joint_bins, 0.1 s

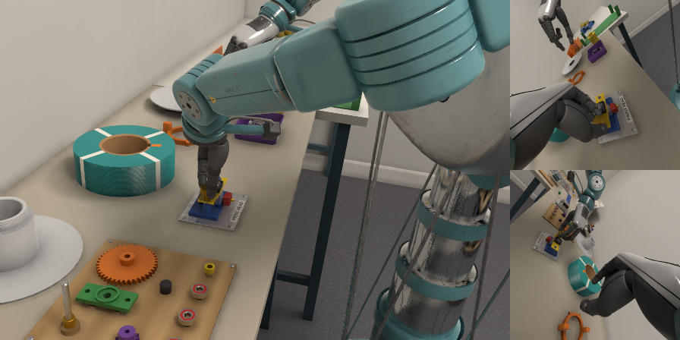R joints 19 70 -50 126 26 -30 20, 399 -239 162, 32 0 -95, 66 71 23, 23, tips 15 20 125, 16 73 126, 6 44 74. L joints 66 22 -99 75 96 -36 -46, 438 20 66, 0 1 -100, -5 100 1, 17, tips 17 -31 124, 21 -63 125, 3 -63 125. Torso joints 417. Base. Camera 446 686 450, -10 -88 -46, -99 7 9

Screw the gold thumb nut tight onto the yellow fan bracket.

128 128 128 128 128 128 128 61 128 128 128 128 128 128 128 128 128 126 115 137 104 137 99 85 5 127 128 128 128 128 128 128 128 128 128 128 128 128
